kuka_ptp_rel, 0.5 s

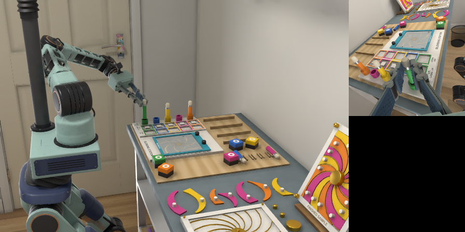R joints -106 72 -60 78 1 87 115, 328 346 123, 45 -79 -43, -87 -49 0, 17. Torso joints 304. Base. Camera -2 -1375 747, 25 90 -37, 96 -27 0

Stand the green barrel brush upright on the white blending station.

PTP_REL {A1 0.16, A2 0.62, A3 0.23, A4 -0.36, A5 0.15, A6 0.01, A7 0.36}
GRIP(13.5)
